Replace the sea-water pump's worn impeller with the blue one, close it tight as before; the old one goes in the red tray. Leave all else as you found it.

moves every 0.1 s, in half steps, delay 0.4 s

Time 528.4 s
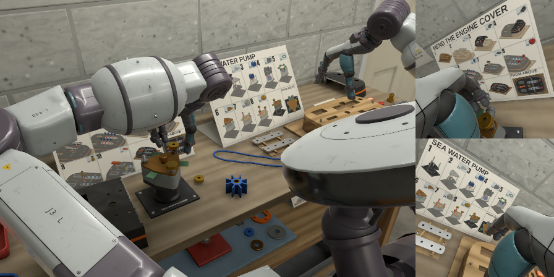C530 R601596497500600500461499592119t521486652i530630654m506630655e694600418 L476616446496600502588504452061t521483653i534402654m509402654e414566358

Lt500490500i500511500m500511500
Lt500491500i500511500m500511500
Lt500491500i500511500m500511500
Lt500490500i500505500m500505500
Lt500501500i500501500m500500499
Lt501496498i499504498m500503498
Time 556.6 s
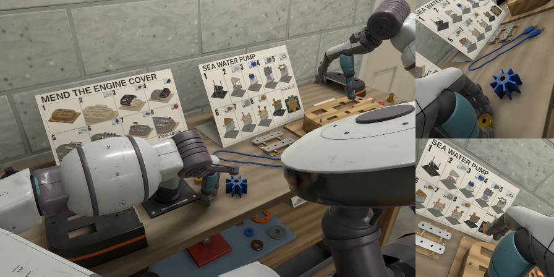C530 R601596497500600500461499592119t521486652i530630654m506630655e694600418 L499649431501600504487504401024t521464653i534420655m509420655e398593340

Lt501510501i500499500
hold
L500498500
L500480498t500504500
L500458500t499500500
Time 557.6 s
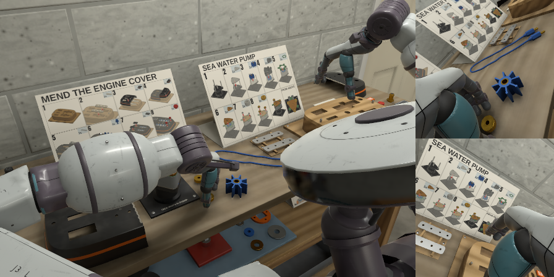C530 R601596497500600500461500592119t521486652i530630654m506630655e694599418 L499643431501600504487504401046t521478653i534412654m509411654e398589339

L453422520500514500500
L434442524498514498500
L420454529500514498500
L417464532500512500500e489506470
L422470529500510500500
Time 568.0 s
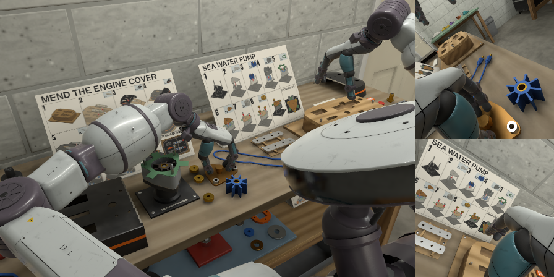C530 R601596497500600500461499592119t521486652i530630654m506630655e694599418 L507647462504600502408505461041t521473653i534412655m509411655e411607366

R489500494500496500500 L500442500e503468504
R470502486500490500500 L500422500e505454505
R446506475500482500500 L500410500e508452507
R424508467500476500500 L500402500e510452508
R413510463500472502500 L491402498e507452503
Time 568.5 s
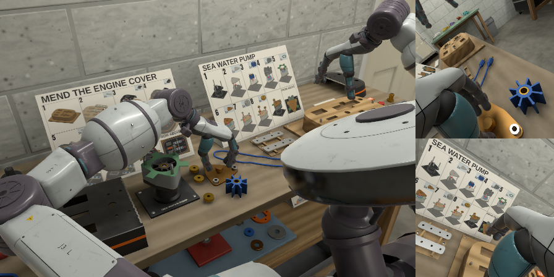C530 R600596497500600500460500592119t521486652i530630654m506630655e694599418 L507641462504600502408505461041t521473653i534412655m509411654e411604366

R406510461500470502500 L480402494
R405510457500468502500 L458422484
R403510457498468502500 L431450474
R403510457498468500500e455500538 L411480466e464498446
R403508459500470502500e451498539 L404496463e462502436
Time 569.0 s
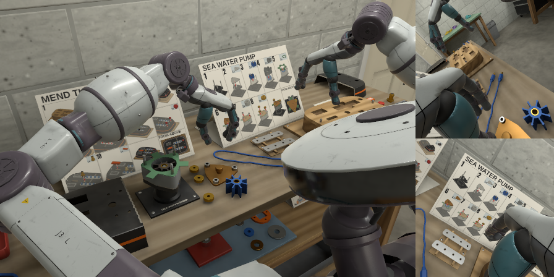C530 R580599488500600501441499581119t521486652i530630654m506630655e687600425 L505615461504600502408505461041t521473653i534412655m509411654e413591367

R403508459500470502500e447502540 L404504461e462512436
R405512459498470502500e441504541 L406506461e467516440
R405510459498468502500e437504540 L404506463e469512441
R405510459500468502500e435504538 L404506463e471510441
R405510459500470502500e429508540 L404506463e475514442
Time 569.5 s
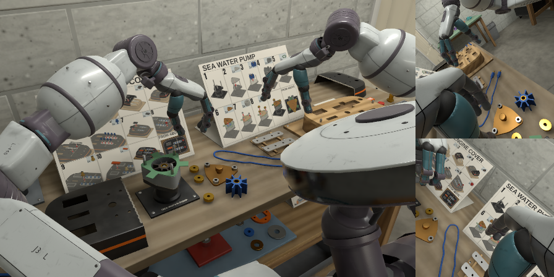C530 R554601476499600501420498560119t521486652i530630654m506630655e674600435 L483608452505600502408505461041t521473653i534412655m509411654e403591352

R405508459498470502500e426506536 L404504463e476510444
R405510459498470502500e422506535 L404504463e480508445
R405512459500468502500e419506533 L404504463498500502500e485510446
R405510459500468502500e414506530 L404504463e485508450
R405508459500470502500e412506527 L406504463e488506451
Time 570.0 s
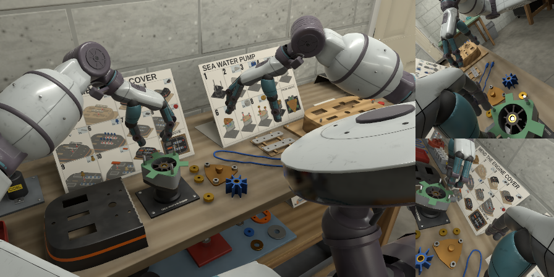C530 R528604465498600500406498534119t521486652i530630654m506630655e655602446 L457610441505600502408506461041t521473653i534412655m509411654e395595335

R405510457500470500500e409508523 L406504463e486506454
R405512459500470500500e406508520 L404506463e489504455
R405512459498470502500e405508516 L405506465e492504461
R405510459498468502500e404506512 L409502466e495504468
R405508459500470502500 L424508471e496504470
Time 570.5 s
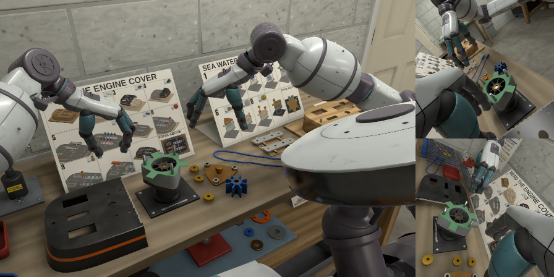C530 R505606454497600500400497508119t521486652i530630654m506630655e636603453 L434611432504600502408505461041t521473653i534412655m509411654e392597323

R408508460500472502500 L448520478
R421508464500474502500 L473522487
R437508472500478502500 L489512496
R460504484500486502500
R484502493
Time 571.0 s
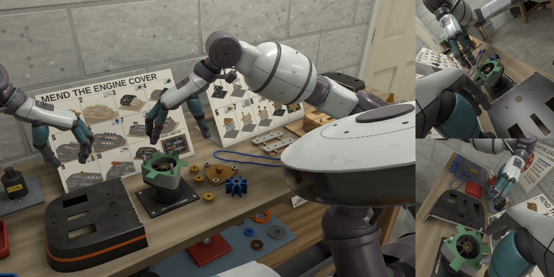C530 R477609442497600499403497477119t521486652i530630654m506630655e604604457 L410613422505600502408505461041t521473653i534412655m509411654e390599312

hold
hold
hold
R506516501
R510532500
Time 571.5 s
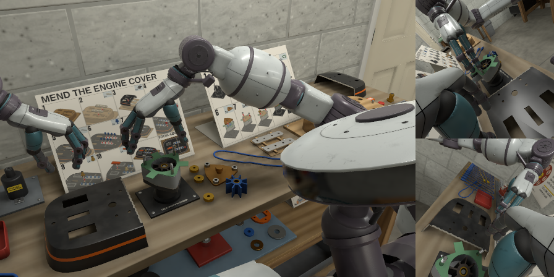C530 R467610438497600499406496466119t521486652i530630654m506630655e593605456 L408615422504600502408504461041t521473653i534412655m509411654e390599311

R510540500
R506536501e515516501
R502536500e515514501
R500536498 L500500500
R500536500
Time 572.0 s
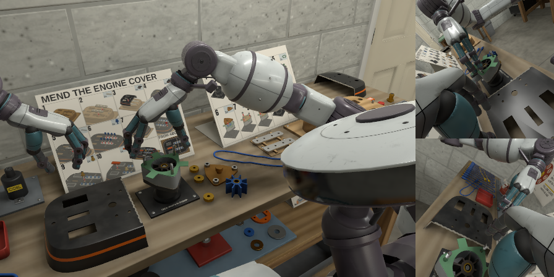C530 R469615438496600499406496466119t521486652i530630654m506630655e596609456 L408615422504600502408504461041t521473653i534412655m509411654e390599311

R502532502
R502520500
hold
hold
hold
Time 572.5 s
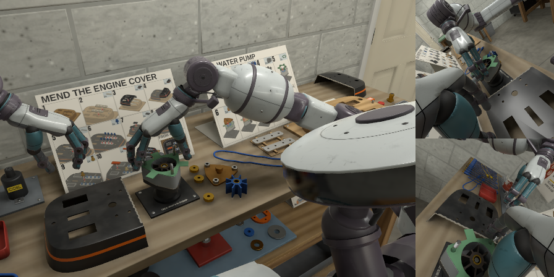C530 R469625438496600499406496466119t521486652i530630654m506630655e599614456 L408615422504600502408504461041t521473653i534412655m509411654e390600311

hold
Rt500503501i500497501m500497500
Rt500506501i500493501m500493500
Rt500509501i500490501m500490500
Rt500510500i500490500m500489500
Rt500510500i500497500m500489500
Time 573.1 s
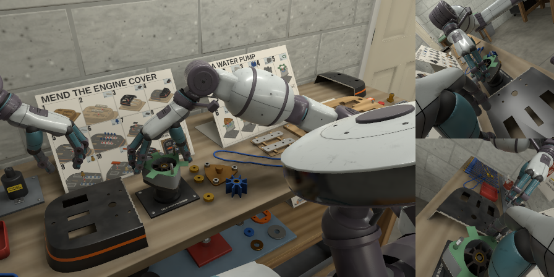C530 R469626438496600499406496466119t521487652i530629654m506630654e599614456 L408615422504600502408504461041t521473653i534412655m509411654e390600311

R500500502t500511500i500504500m500502500
Rt500503500i500502500m500499500
Rt499504501i500495500m500497500
Rt499507501i500490501m500493500
Rt500511501i500490501m501492500
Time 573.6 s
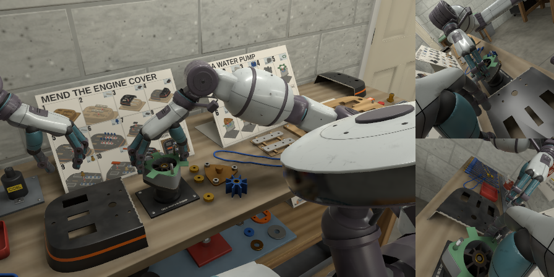C530 R469626437496600499406496466099t522501653i530620655m506620654e599614456 L408615422504600502408504461041t521473653i534412655m509411654e390600311

Rt500512501i499492501
Rm501494500
hold
hold
R500498500
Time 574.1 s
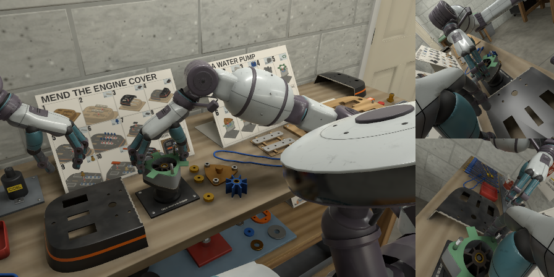C530 R469626438497600499406496466096t522502654i530618655m505619654e599614456 L408615422504600502408504461041t521473653i534412655m509411654e390600311

R500494500
R500490500
R500488500
R500486500
R500486500
R500488500
R500488500
R500488500
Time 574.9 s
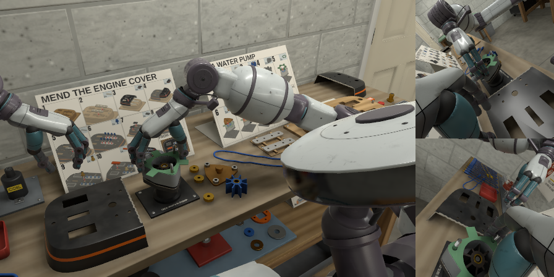C530 R469624438496600499406496466096t522502654i530618655m505619654e598613456 L408615422504600502408504461041t521473653i534412655m509411654e390600311

R500490500
R500492500
R500492500
hold
R500496500
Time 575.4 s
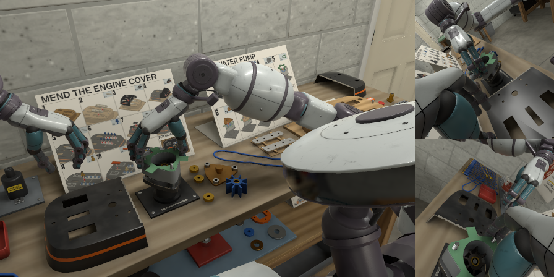C530 R469621438496600499406496466096t522502654i530618655m505619654e598612456 L408615422504600502408504461041t521473653i534412655m509411654e390600311

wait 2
Lt500501501i500498501m500501500
Lt500509502i498488502m499510495
Lt500524502i495473502m498527475
Lt500534499i491468499m499532451
Lt500530497i493473496m500521452
Rt499512500 Li493486496
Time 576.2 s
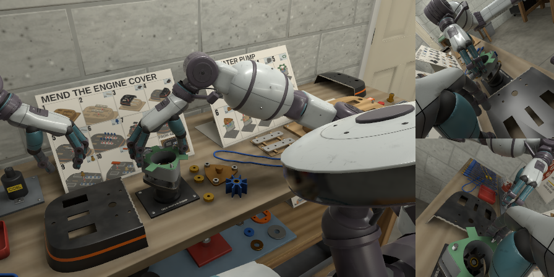C530 R469620438496600499406496466096t522502654i530618655m505619654e597612456 L408615422504600502408504461043t521474654i534410655m509412654e390600311

Lt500507498m501502490
Lm501500494
hold
R500486500 Lt500493501i499503501m500499497
R500466500 Lt500489501i499506502
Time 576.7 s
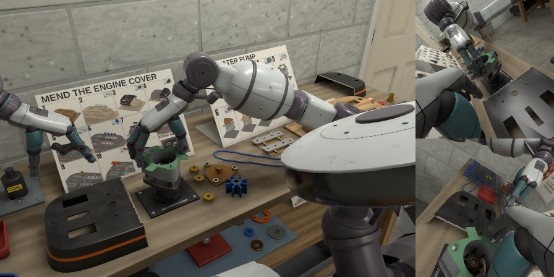C530 R469620438496600499406496466096t522502654i530618655m505619654e597612456 L408615422504600502408504461083t521512652i523371653m508446598e390600311

R500448500e492466500 Lt500488501i500509502
R500442500e492460500 Lt500489500i500510501
R500440500500502500500 Lt500490500i500510500
R502440502500506500500 Lt500489500i500510500
R523444512500510500500 L509492502500492500500t500489500i500510500
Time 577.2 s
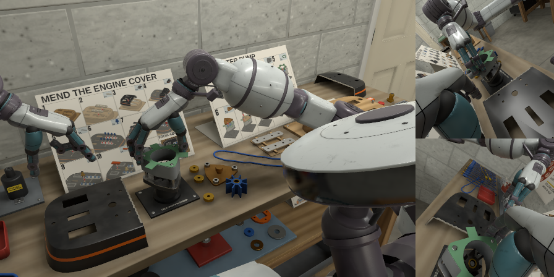C530 R469616438496600498406496466096t522502653i530618655m505619654e596608456 L408615422504600502408504461074t521504653i521375654m509446593e390599311

R556458531500516500500 L521480504500480500500t500489500i500510500
R583468546500522500500e584486503 L547476509500468500500t500497500i500509500
R595470552500524500500e594484499 L577484514498458502500t500498500i500508500e496490472
R595470554500524500500e593486495 L596492519498452502500t500498500i500504500e499486476
R593472552500524500500e590488491 L600492520500448500500t500497500i500503500e501484484
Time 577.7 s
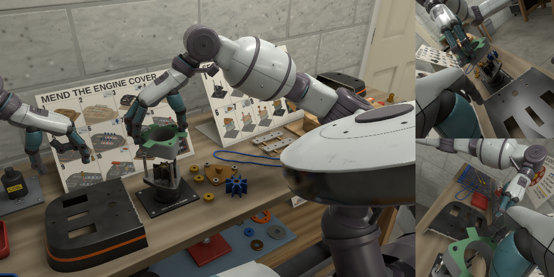C530 R472601439496600499404496472096t521502653i530618655m505619654e600600456 L409614422504600502410504457048t521487653i521393655m508446593e389599310

R593474552500524498500 L601496522500446500500t500499500
R593472552500524498500 L603496521500448500500t500494499i501508499m500500498
R593470554500524500500 L605496521500448500500t500501500i500501500m500499500
R593470554502524500500e579486479 L605494521500448502500t499500500m500500501e509468535
R593470552502524498500e575484478 L603494521500448502500t500501500m500500501e510462549
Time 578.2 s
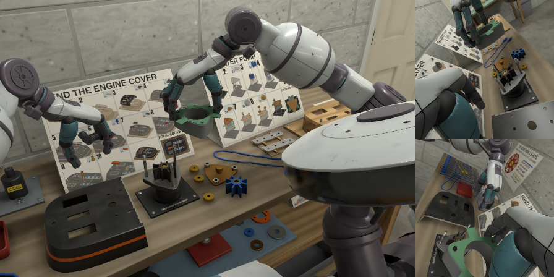C530 R497594454495600500400495494096t521502653i530618655m505619654e625597455 L431611427502600501435502424039t521483653i521402655m508446593e389595307

R594470550500524498500e571486477 L600494520500450502500e515458562
R593472552500524498500e564492476 L583502517500454502500
R593472554500524500500e562492475 L558514514500462502500
R591472552500524500500e562492473 L532518508502474500500
R590470550502524498500e557488472
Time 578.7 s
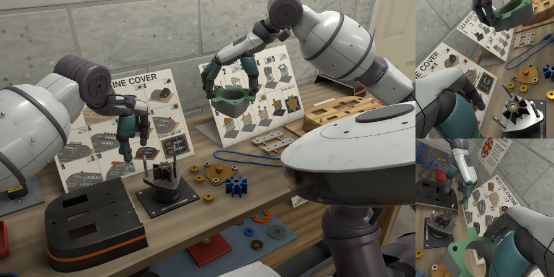C530 R522586468496600501402496517096t521502653i530618655m505619654e646595449 L458609433501600500479500402036t521481653i522404655m509446593e392587318

R590470550502524498500 L502502498500498500500
R590470550502524500500
R593476554500524498500
R594472556500524498500
R591470552500524500500e536486476 Le500502500
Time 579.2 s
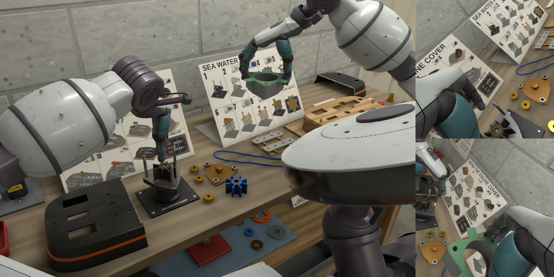C530 R547579483496600501408496539096t521502653i530618655m505619654e661592442 L469611436500600500504500400036t521481653i522404655m509446593e394583325

R590470548502524500500e534486476
R580472542502522498500e523490483
R562478534502518498500e514490489
R538486523502510498500e512494489
R517492511502504500500 L498500500
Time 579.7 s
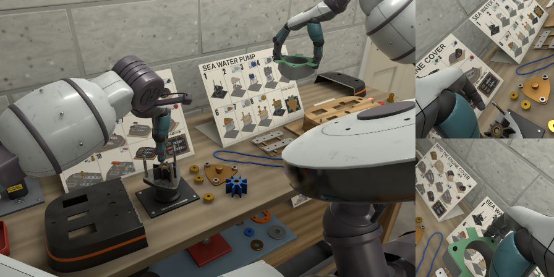C530 R572572497496600501419496558096t521502653i530618655m505619654e671590436 L470612436500600500503500400036t521481653i522404655m509446593e394583326

R502496502t501512501i498493501
hold
hold
hold
L500512500500486500500
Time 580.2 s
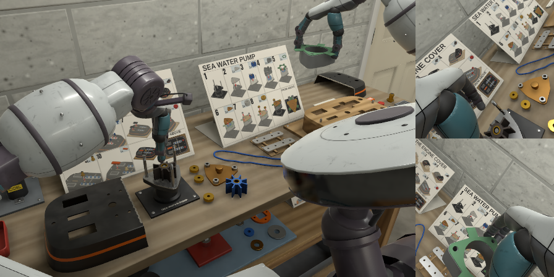C530 R585568504497600503426496567096t521502653i530618655m505619654e674589434 L469612435500600500503500400036t521481653i522404655m509446593e394583326

L500524500500474500500
L502536500500480500500
L502544500
L500544498
L498538498
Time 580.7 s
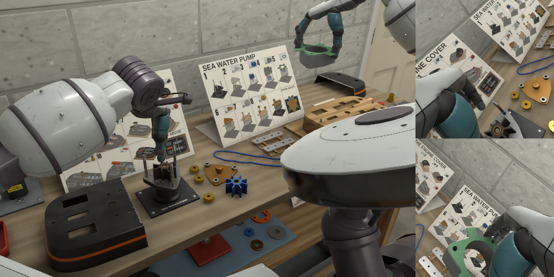C530 R584568504497600503426496567096t522502653i530618655m505619654e674589434 L469613435500600500507500400036t521481653i522404655m509446593e395583326

L500530498
L502524500
L500512500e500500498
Le499496496
hold
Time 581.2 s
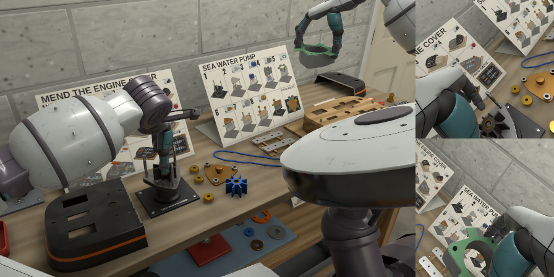C530 R584568504497600503426496567096t522502653i530618655m505619654e674589434 L469624435500600500516500401036t521481653i522404655m509446593e394588327

hold
hold
hold
Lt500496500i500505499
Lt500493500i501508499
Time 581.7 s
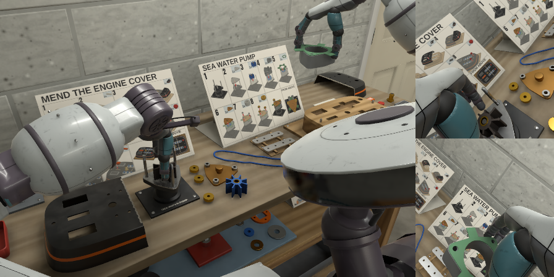C530 R584568504497600503426496567096t522502653i530618655m505619654e674589434 L469626435500600500516500401036t521481653i522404655m509446593e394588327

Lt500490500i501510500
Lt500489500i501511500
Lt500490500i501510500
Lt500495500i500499500
Lt500500499i500502499m500500499
Lt501500499i500503499m500500496
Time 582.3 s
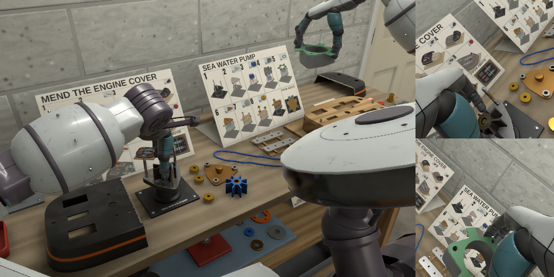C530 R584568504497600503426496567096t522502653i530618655m505619654e674589434 L469626435500600500516500401024t521473653i522412655m509446593e394588327

Lt501499499i501506499
Lt501497500m500500496
Li500503500m500500496
hold
hold
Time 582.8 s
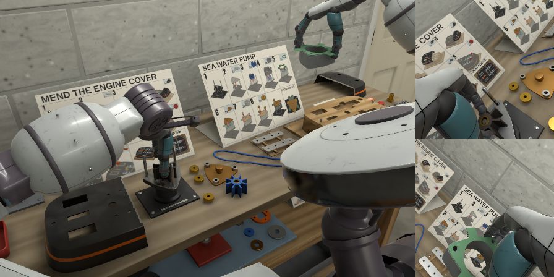C530 R584568504497600503426496567096t522502653i530618655m505619654e674589434 L469626435500600500516500401020t521471653i523416654m509446590e394588327

hold
L502478500
L502456500
L502444500
L500444500e504472501
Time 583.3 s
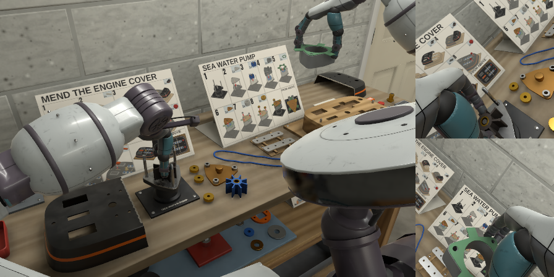C530 R584568504497600503426496567096t522502653i530618655m505619654e674589434 L469626435500600500516500401019t521470653i523416655m509446586e394588327

L498442500
L498440500
L500440498500502500500
Rt499512501m502494501 L491440498500506500500
L459464482500512500500t501497499i501504499m500500499e492496461
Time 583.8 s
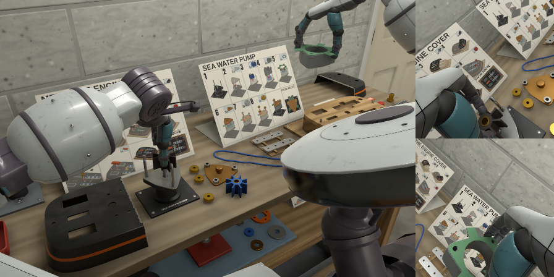C530 R584568504497600503426496567096t522502653i530618655m505619654e674588434 L470614436500600500516500401019t521470653i523416655m509446586e395582327

L424494467500514500500t501495499i501506499m500500498e478520425
L403514455500514500500e472540404
L398524454500516500500e478540405
L401524458500516500500m500500499
L403524459500514500500
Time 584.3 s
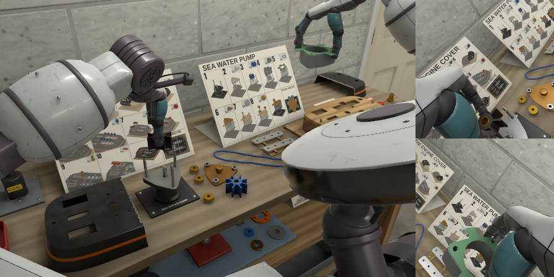C530 R585569504497600503426496567096t521501653i530617655m506619655e674589434 L464602433500600500510500400019t522470653i523417655m509446585e393581320

L405524457500514500500
L403524455498514498500
L401524456498514498500
L401522458500516500500e504520432
Re495504503 L401524458500516500500e505514436
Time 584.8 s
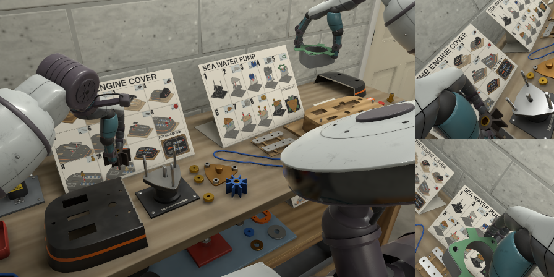C530 R584568504497600503426496567096t521501653i530617655m506619655e674588434 L437608421500600500496500400019t522470653i523417655m509446583e389592295

L403522457500514500500
Rt501512501m501495500 L403524457500514500500
L403524457498514500500
L401524458498514500500
L401524458500514500500
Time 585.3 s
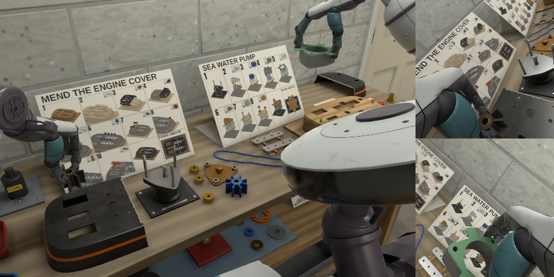C530 R584568504497600503426496567096t521501653i530617655m506619655e674589434 L410614409500600500481500402019t522470653i523417655m509446583e390598277

L401524458500516502500
L403522457498516502500
L405524459498514500500
L410524462498512500500
L431528472500512500500
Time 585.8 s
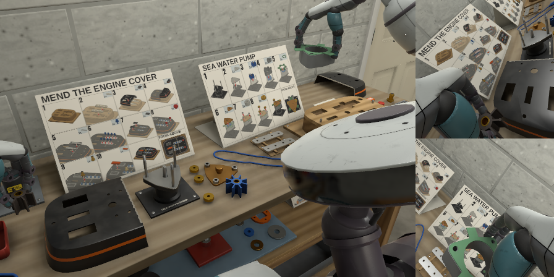C530 R584568504497600503426496567096t521501654i530617655m506619655e674589434 L384621397501600500468501405019t522470653i523417655m509446583e392602268

L457530482500510502500
L482520492
hold
L502498500498500500500
hold
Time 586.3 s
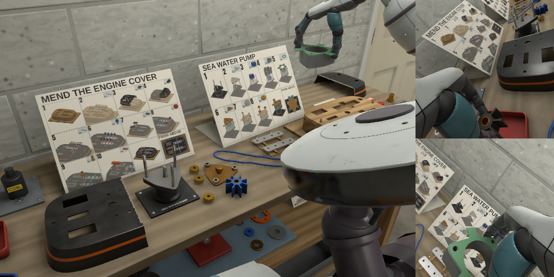C530 R584568504497600503426496567096t521501654i530617655m506619655e674589434 L362628387501600501456501410019t522470653i523417655m509446583e392603268

hold
L502518500500498500500
L506534499500496500500
L508544498500496500500
L506544499
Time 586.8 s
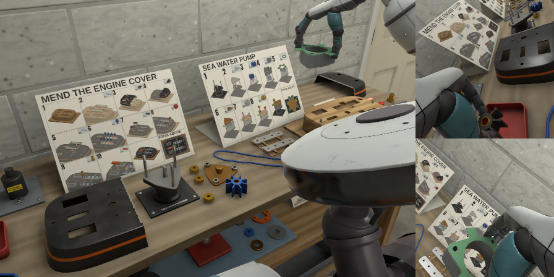C530 R584568504497600503426496567096t521501654i530617655m506619655e674589434 L360630386500600500455500411019t522470653i523417655m509446583e392603268

L502538498500498500500
L500528498
L500520500
L500514500
L500506500
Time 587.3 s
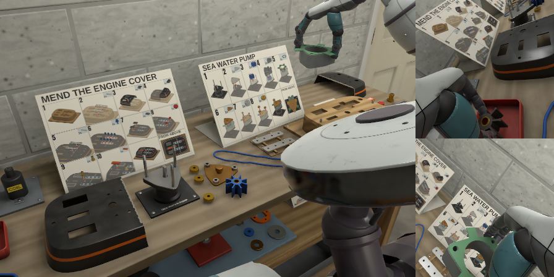C530 R584568504497600503426496567096t521501654i530617655m506619655e674589434 L362640386500600499457499410019t522470653i523417655m509446583e392604265

hold
hold
hold
L502502500t500496499i500503499
Lt500499500i500501500
